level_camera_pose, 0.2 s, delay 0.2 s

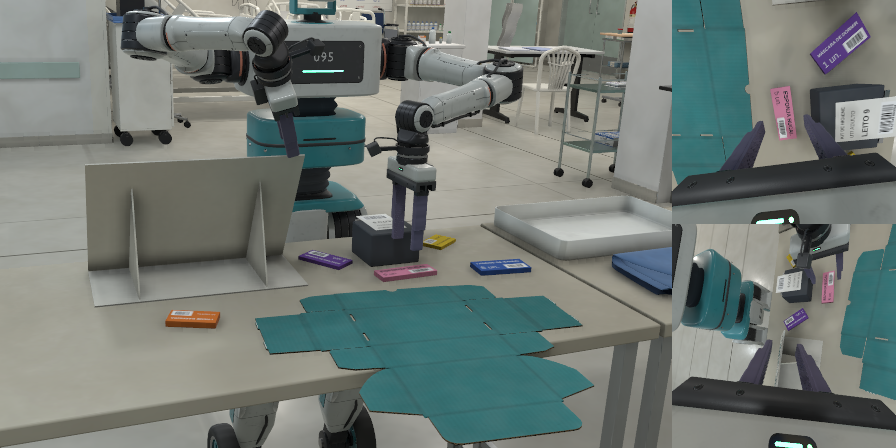R -81 309 1545, 13 82 55, 29 50 -82, 44. L 166 524 1619, 0 100 0, -40 0 92, 73. Base. Camera 607, 1 29 96, 100 -3 0
R480577636513582555529550418044 L542631655500600500460500592073 B500500500

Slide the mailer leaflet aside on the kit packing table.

R481588643513582555530550419022 L542646655500600500460500592073
